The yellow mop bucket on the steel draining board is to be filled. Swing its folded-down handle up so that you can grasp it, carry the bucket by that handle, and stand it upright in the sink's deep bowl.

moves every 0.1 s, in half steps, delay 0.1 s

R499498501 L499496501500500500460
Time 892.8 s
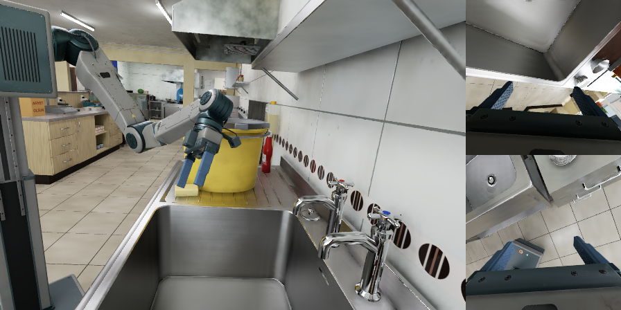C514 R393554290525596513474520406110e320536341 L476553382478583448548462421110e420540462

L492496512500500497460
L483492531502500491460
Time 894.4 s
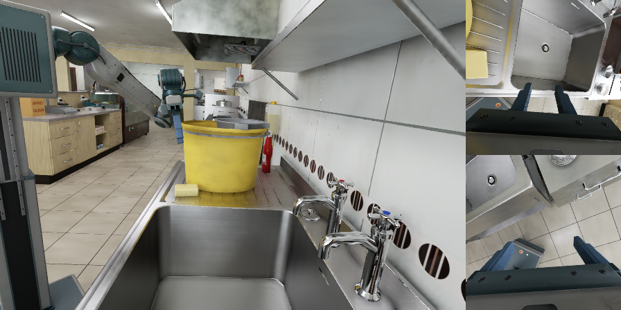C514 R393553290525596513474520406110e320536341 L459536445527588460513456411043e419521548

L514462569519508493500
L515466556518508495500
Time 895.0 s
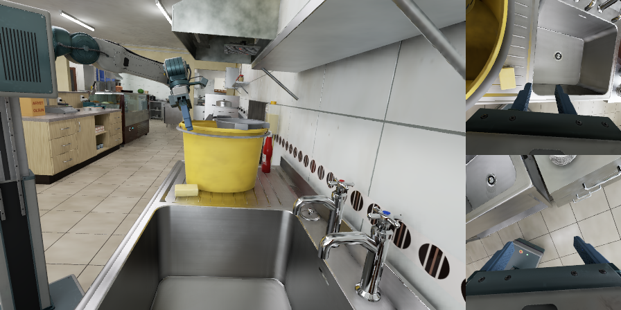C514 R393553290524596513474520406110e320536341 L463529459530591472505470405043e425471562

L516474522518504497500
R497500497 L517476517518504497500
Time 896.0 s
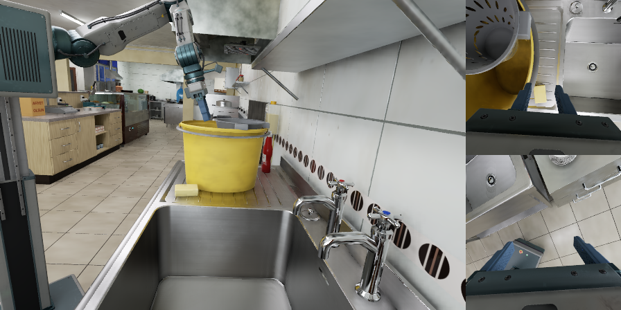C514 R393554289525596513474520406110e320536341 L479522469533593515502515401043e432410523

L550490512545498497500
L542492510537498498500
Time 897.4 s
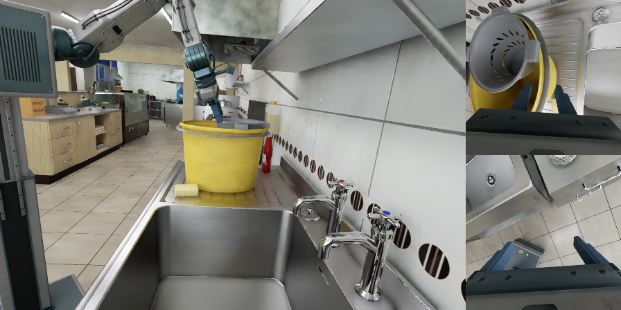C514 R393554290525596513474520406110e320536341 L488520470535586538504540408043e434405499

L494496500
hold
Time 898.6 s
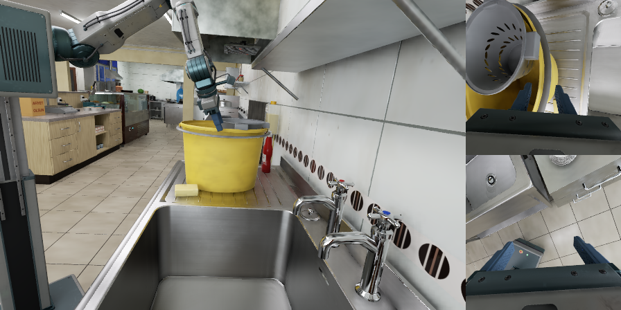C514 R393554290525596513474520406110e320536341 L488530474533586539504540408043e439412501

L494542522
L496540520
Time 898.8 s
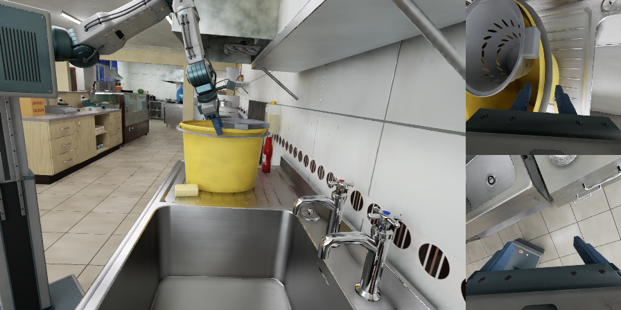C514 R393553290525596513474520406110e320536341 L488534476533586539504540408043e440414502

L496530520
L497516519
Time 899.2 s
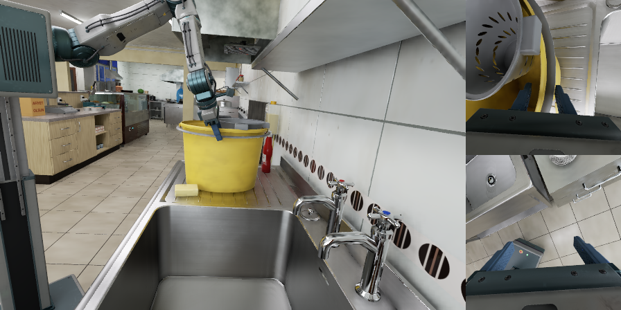C514 R393554290524596513474520406110e320536341 L488538479533586539504540408043e442417504

L496454504
L496446502
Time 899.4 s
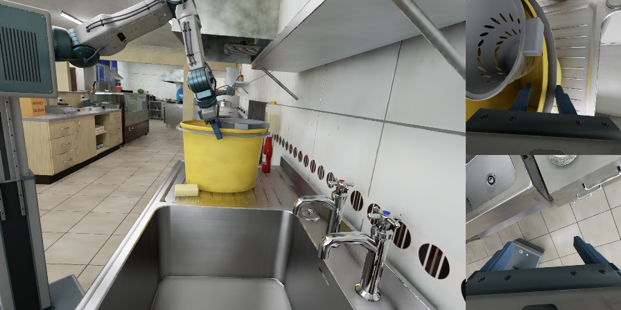C514 R393554290524596513474520406110e320536341 L488535479533586539504540408043e440416507

L496444502501500499500
L496444502505500497500
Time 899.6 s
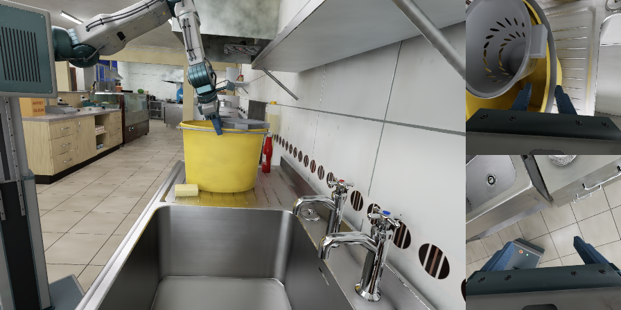C514 R393553290525596513474520406110e320536341 L488531479533586539504540408040e439414509

L498438506517502493491
L497430513526504491488
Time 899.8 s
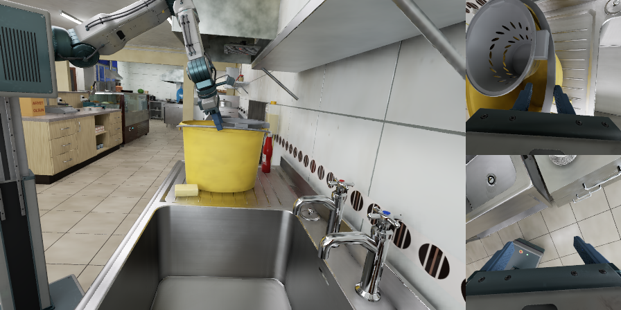C514 R393553290525596513474520406110e320536341 L488527480534585541504542409031e437412509

L496418529526506488500
L499412547519508487500
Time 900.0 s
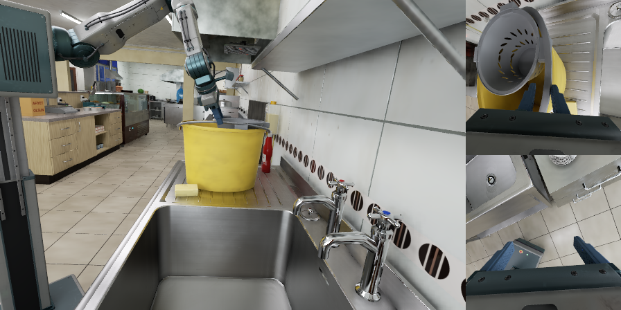C514 R393554290524596513474520406110e320536341 L488521481537580547504549413028e436409508

L513418570506508487500
L528432592498506487494
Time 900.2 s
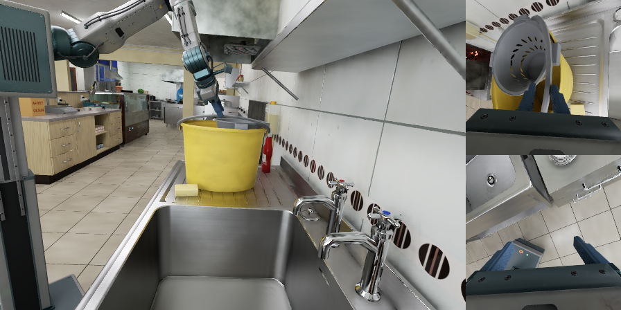C514 R393554289525596513474520406110e320536341 L488514485541577549503552415028e433410518

L540446602494504489500
L546456602492504491500
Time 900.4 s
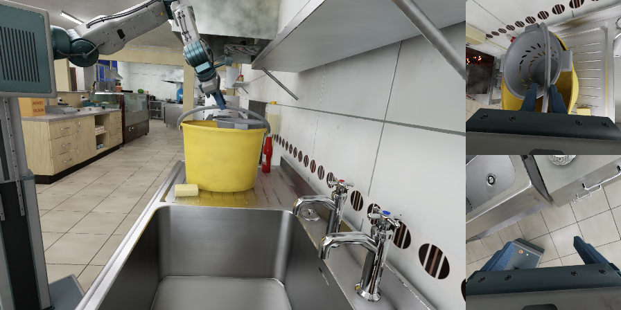C514 R392553290525596513474520406110e320536341 L491509493544577547504550414022e430418535

L539468580494504492500
L526480555
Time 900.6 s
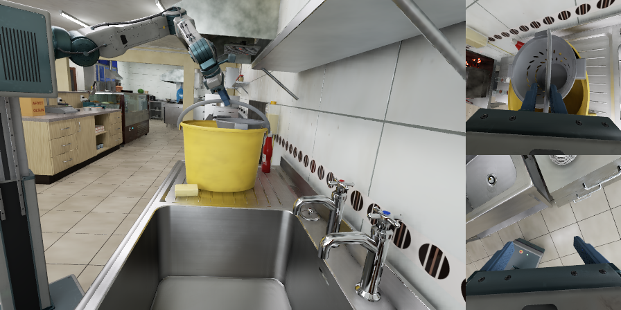C514 R393553291525596513474519406110e320536341 L495506501546577544504548412022e428432550

L512488529
hold
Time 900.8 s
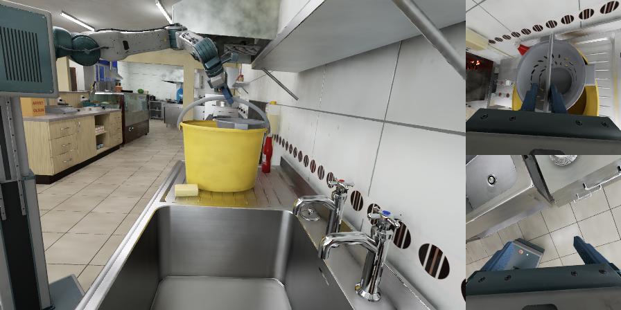C514 R393553290524596513474519406110e320536341 L497505504547577543503547412022e426441556

hold
L495496503501500499478
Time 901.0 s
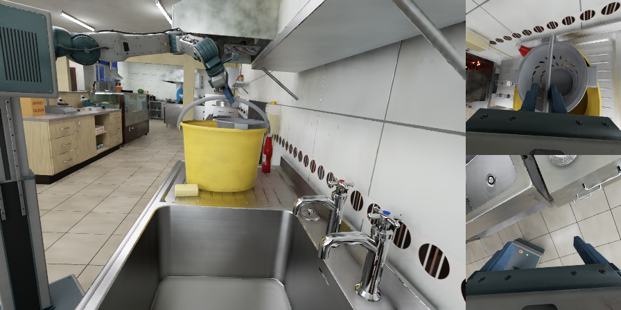C514 R393554289525596513474520406110e320536341 L497505504548576544504548412022e426443557

hold
hold
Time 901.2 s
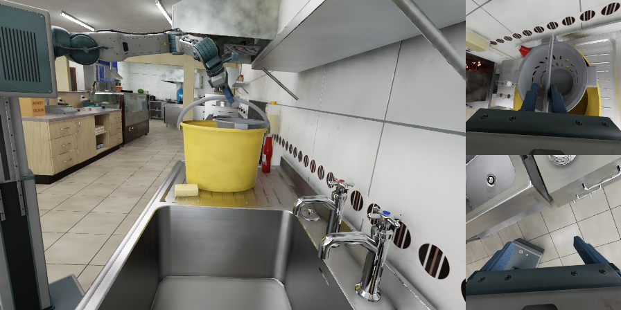C514 R393554290525596513474520406110e320536341 L497505504548576544504548412022e426444557

L496496504
hold
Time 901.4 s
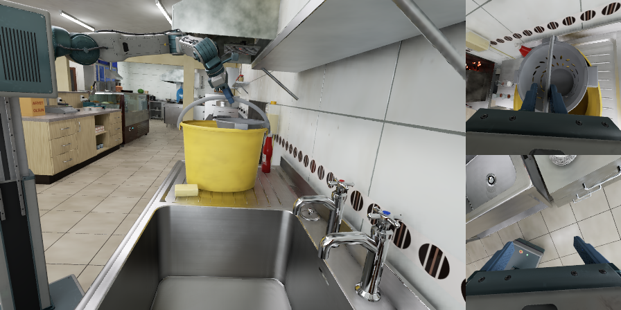C514 R393553290525596513474519406110e320536341 L497505505548576544503548412009e426444558

hold
hold
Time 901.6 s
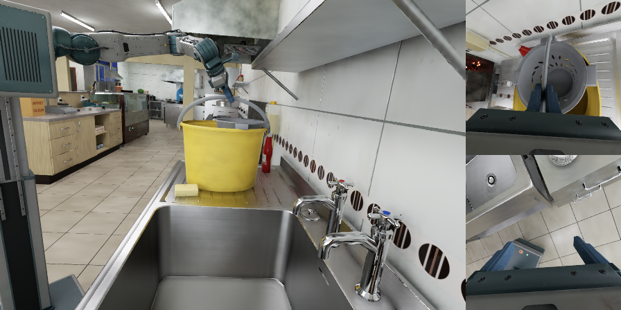C514 R393553290524596513474520406110e320536341 L497505504548577543503548412008e426444558

hold
hold
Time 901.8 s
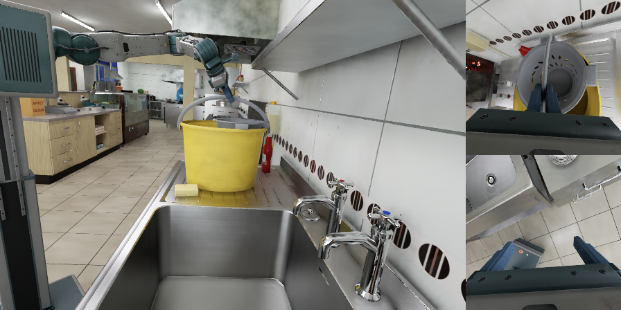C514 R393554290524596513474520406110e320536341 L497505504547577543503548412008e426444558

hold
hold
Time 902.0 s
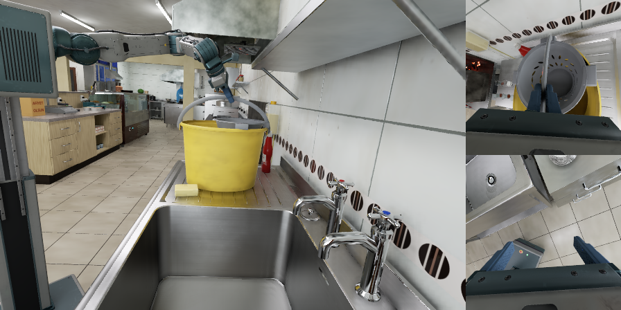C514 R393553290524596513474520406110e320536341 L497505504548577543503548412008e426444558

L493490502
L492490503
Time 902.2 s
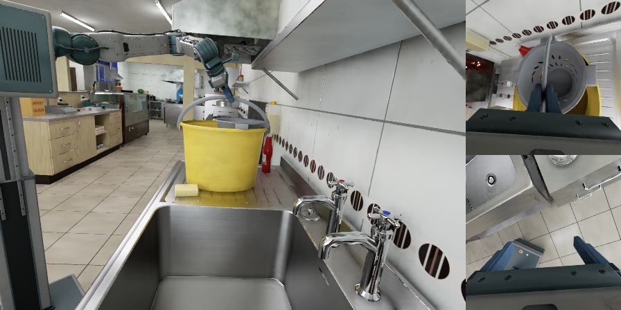C514 R393553290524596513474520406110e320536341 L497505504547577543503548412008e426444558

hold
hold
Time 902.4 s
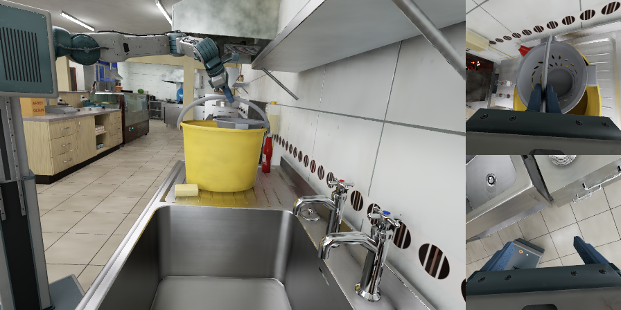C514 R393554290524596513474520406110e320536341 L497505505547577543503547412008e426446558

hold
L500484503500502497500
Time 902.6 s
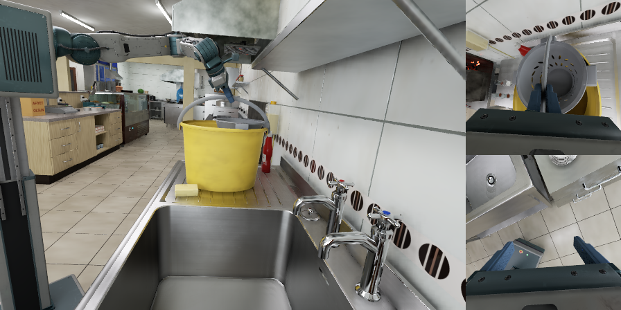C514 R393553290524596513474519406110e320536341 L497505505547577543503547412008e426446558

L510476504494506498500
L527460497486514498500
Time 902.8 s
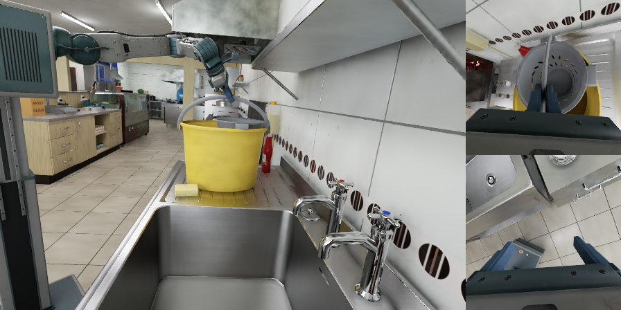C514 R393554290524596513474520406110e320536341 L498504504548577542503546411008e426448559

L535450491479518500500
L532444482476520500500e506650505
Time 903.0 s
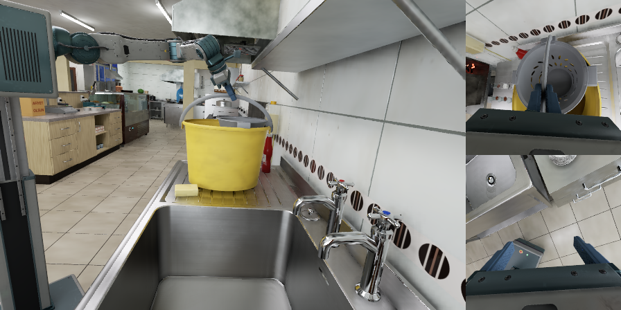C514 R393554290524596513474520406110e320536341 L501501504549580534498541409008e425456562

L522450472477518499500e515652489
L512458462477518499500e520630478
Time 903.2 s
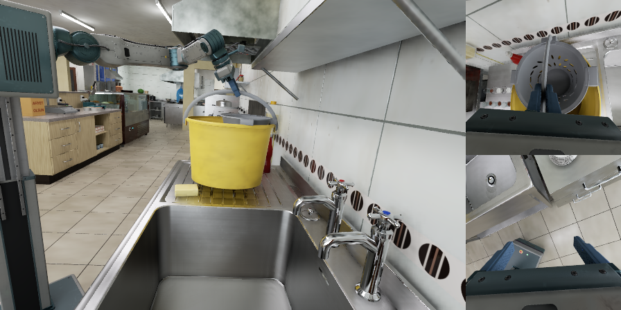C514 R393553290524596513474519406110e320536341 L504497502551582525493534406008e426468562

L508462451476520500500e523594465
L503462433473524503500e527596454
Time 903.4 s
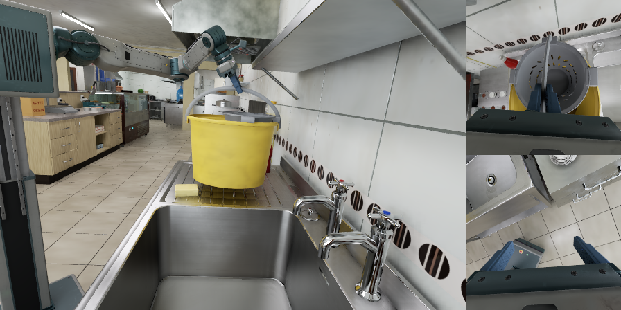C514 R393554290524596513474519406110e320536341 L506495498552584517488528405008e427475560

L496462414469530505500e538604432
L491468396469534505500
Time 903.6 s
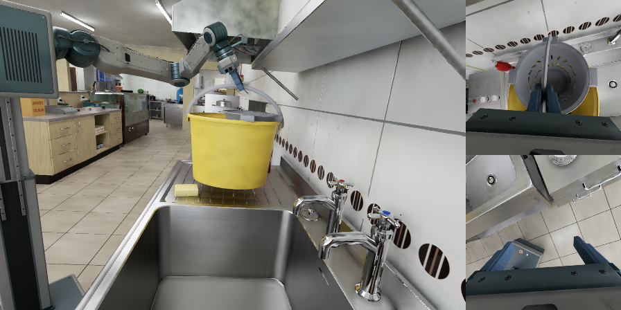C514 R393553290524596513474520406110e320536341 L506492492551586507480519404008e430483556

L484480376469536505500
L479488364472538507500
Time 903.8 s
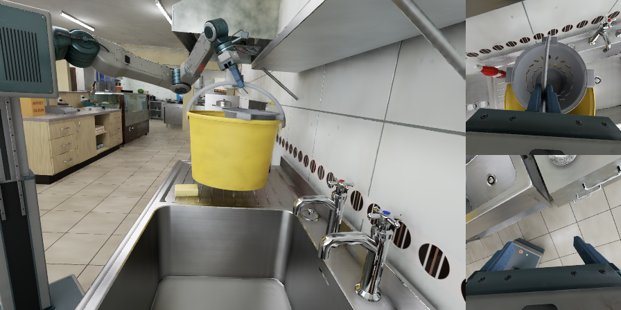C514 R393554290524596513474519406110e320536341 L506491483549587494470511405008e434491549

L475494353472538510500
L474496346471536512500
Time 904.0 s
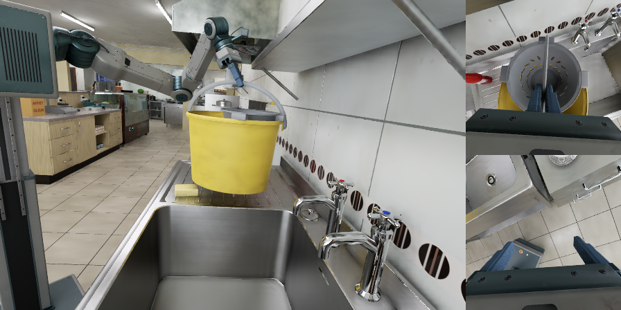C514 R393553290524596513474519406110e320536341 L505491472545587482460503409007e438500538

L475496341471534512500
L477496341472530513500
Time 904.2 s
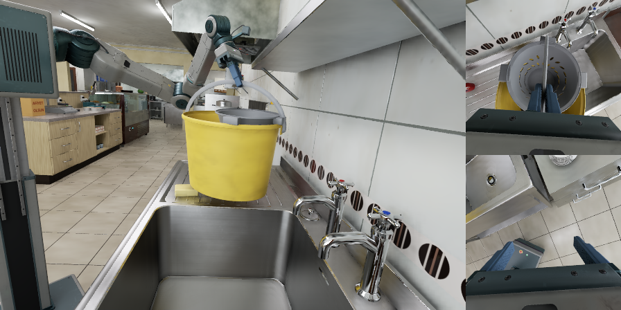C514 R393554290524596513474519406110e320536341 L503492459540587471451494413007e441506526

L479494345474528514500
L479494345477524517500
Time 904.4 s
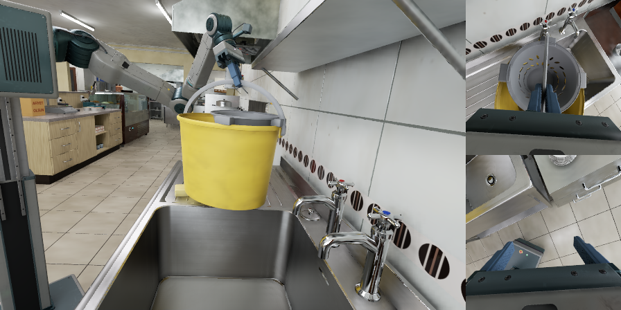C514 R393554290524596513474519406110e320536341 L502492447533586462444486418007e443511513

L481494347480522514500
L479498348484522512500
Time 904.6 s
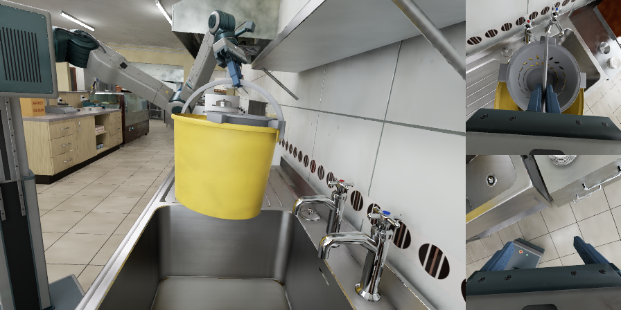C514 R393554290524596513474519406110e320536341 L501492434527585455440479423007e444514500

L478504350488522508500
L475510353493522505500
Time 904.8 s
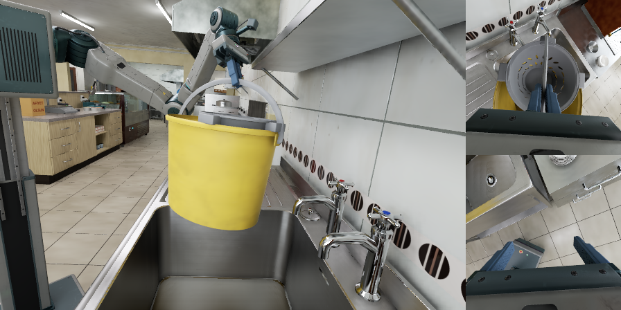C514 R393554290524596513474519406110e320536341 L500493422522584451436474428007e444516488

L474522357497522500500
L475534363503524497500
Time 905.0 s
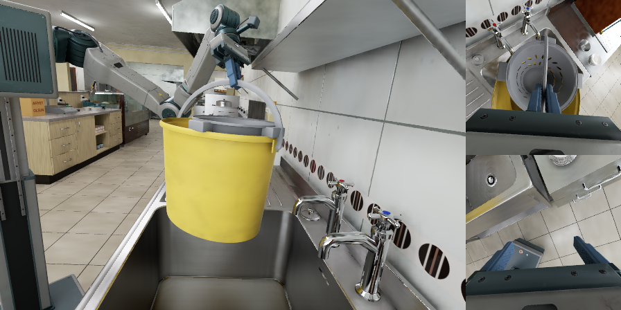C514 R393554290524596513474519406110e320536341 L499495410519584449432474432007e442517476

L474550370507526493500
L473566380509528490500
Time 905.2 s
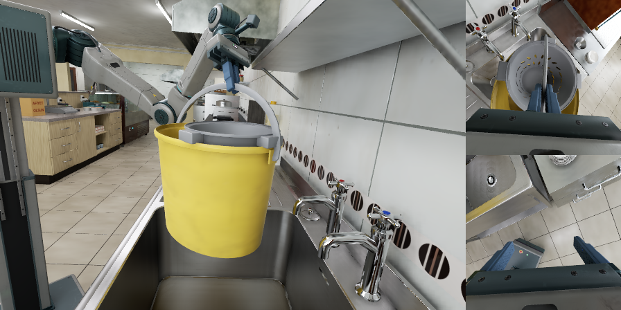C514 R393554290524596513474520406110e320536342 L497500399517584449427476436007e439519466

L474584394511528488500
L475600411509530487500
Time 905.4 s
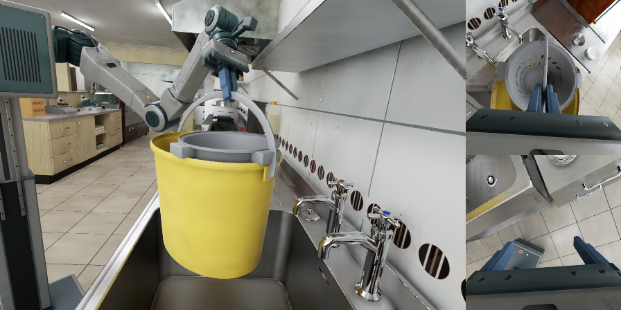C514 R393554290524596513474520406110e320536342 L496506389516585450421481442007e435521458

L477612426509528487500
L481622443508528488500
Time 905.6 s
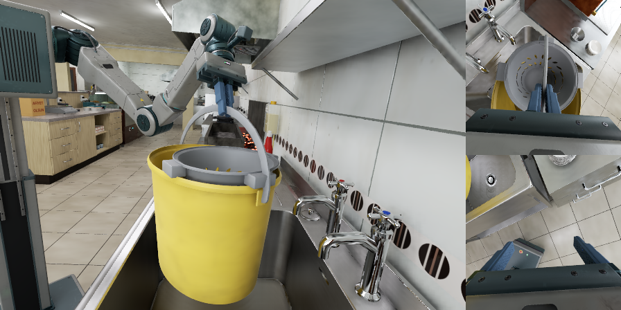C514 R393554289524596513474520406110e320537342 L494515382516585451416486448007e430525454

L485630457509526490500
L491636468508522491500
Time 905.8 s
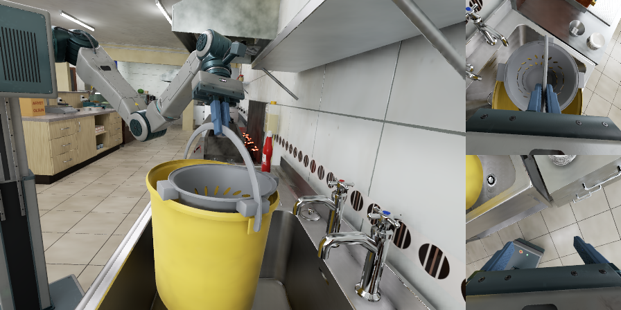C514 R393554290524596513474520406110e320537342 L493526378515586451411490455007e426530452

L497636476507518493500
L505634483507514493500
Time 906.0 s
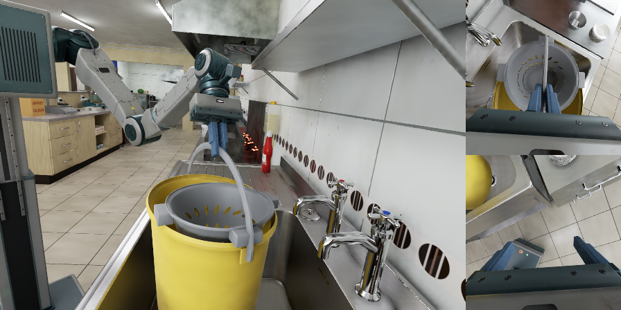C514 R393554290524596513474520406110e320537342 L493538375515586452409493460007e422533452

L508626488505512494500
L514616493505508494500
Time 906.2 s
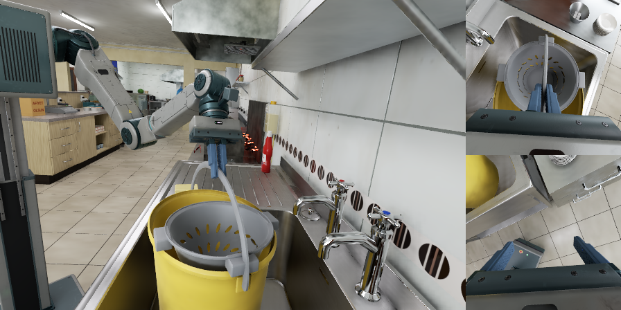C514 R393554290524596513474520406110e320536341 L494549373515586452407496463007e420536452

L515602498504504496500
L517588499504502496500
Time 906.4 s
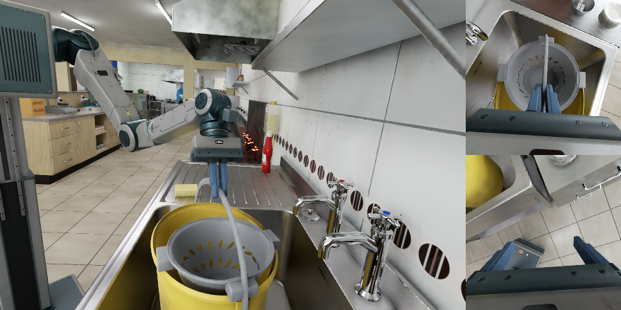C514 R393554290524596513474520406110e320536341 L495559372515586452406497465007e418538453

L514572502
L513556503504500498500
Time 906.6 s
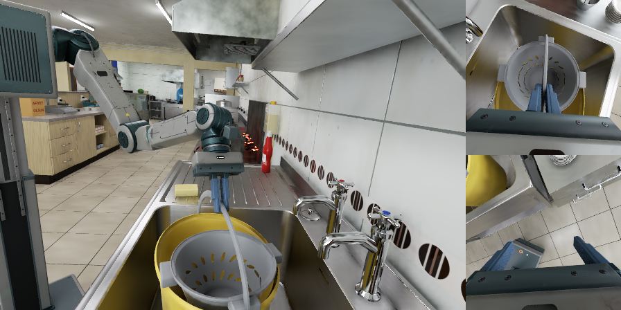C514 R393554290524596513474520406110e320536341 L497566372516587453406499466007e417538453

L510540504503500497500
L507530504
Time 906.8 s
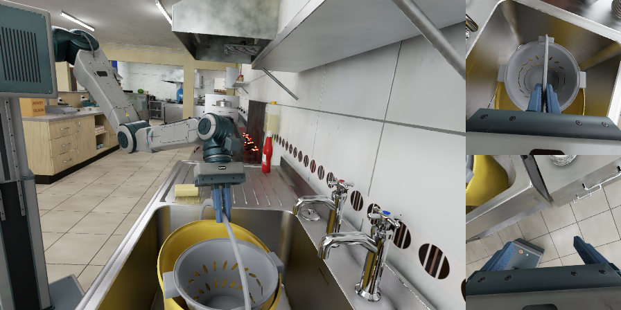C514 R393554290524596513474520406110e320536341 L498571372517587453406499466007e417538452

L503516503
L500506503
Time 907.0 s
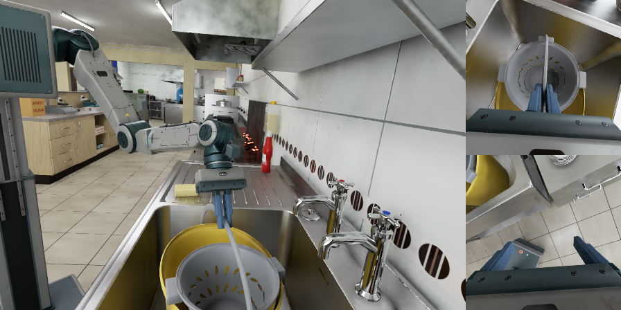C514 R393554290524596513474520406110e320536341 L499573372518587453406501466007e417538452

hold
hold
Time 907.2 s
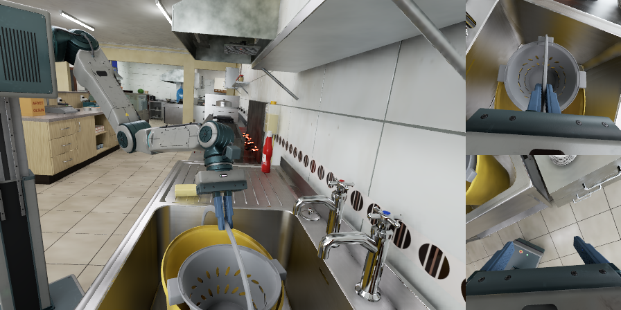C514 R393553290525596513474520406110e320536341 L499573372518587453406501466007e417538452

hold
hold
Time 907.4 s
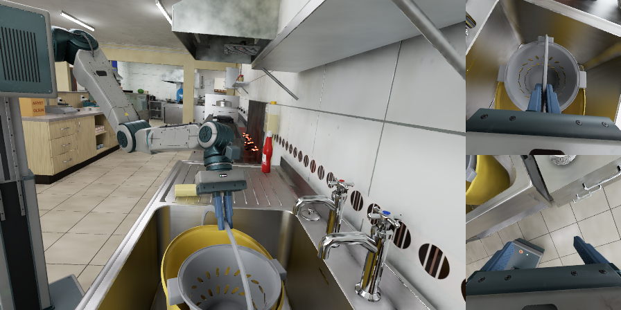C514 R392554290525596513474520406110e320536341 L499573372518587453406501466007e417538452

L497502503501500501523
hold
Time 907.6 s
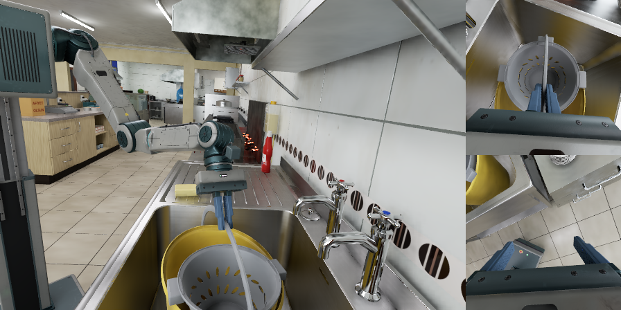C514 R393554290525596513474520406110e320536341 L499573372518587453406501466007e417538452

hold
hold
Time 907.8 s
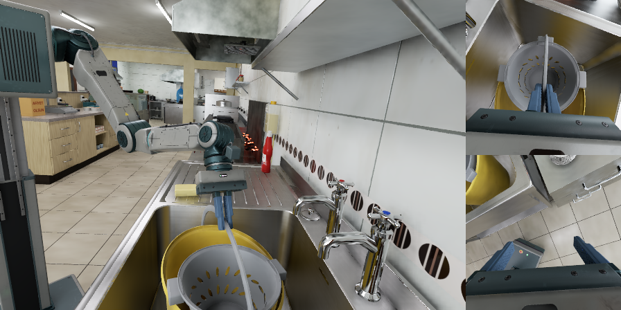C514 R392554290525596513474520406110e320536341 L499573372518587453406501466007e418538452

hold
L499498501
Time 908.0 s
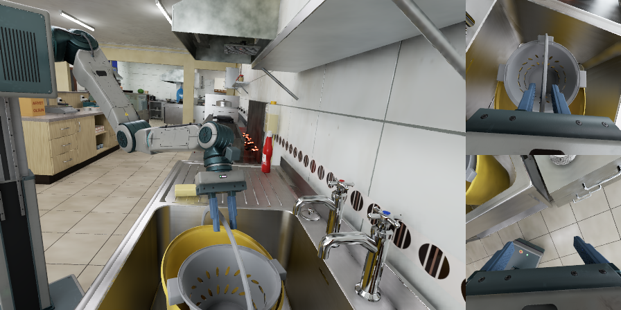C514 R393554290525596513474520406110e320536341 L499574372517587454406500466030e417538452

L497490503500500500530
L496480507
